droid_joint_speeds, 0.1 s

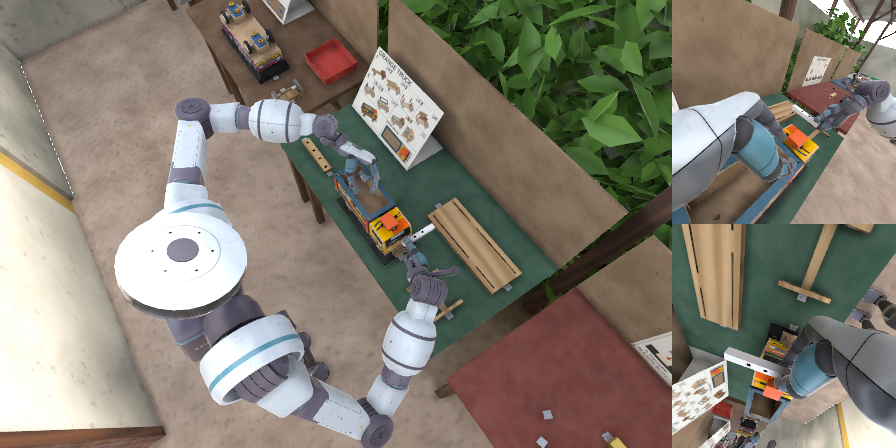R joints 28 31 -17 118 68 -82 144, 595 -60 189, 28 95 -12, -3 -12 -99, 3, tips 22 41 153, 24 71 155, 9 56 78. L joints 71 68 -70 109 123 -42 2, 578 174 256, -37 -64 -68, -85 52 -2, 20, tips 22 -30 153, 23 -86 155, 9 -54 93. Torso joints 543. Base. Camera 197 -449 1574, 16 39 -91, 84 -54 -9

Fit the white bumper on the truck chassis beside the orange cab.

[-0.42, 0.01, -0.02, 0.08, -0.18, 0.25, -0.12, 1.00, 0.000, 0.000, 0.000, 0.000, 0.000, 0.000, 0.000, 0.000, 0.000, -0.06, 0.04, 0.01, 0.01, 0.06, 0.05, -0.02, 0.83, 0.000, 0.000, 0.000, 0.000, 0.000, 0.000, 0.000, 0.000, 0.000, 0.000, 0.000, 0.000, 0.00]
